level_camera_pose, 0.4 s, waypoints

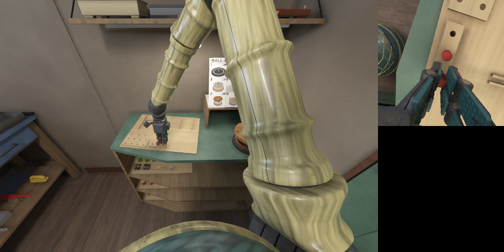R -153 546 544, -1 100 0, 12 0 99, 11. Camera 613, 0 63 78, 100 0 0
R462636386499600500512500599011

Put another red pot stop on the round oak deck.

R467626386499600500513500599000
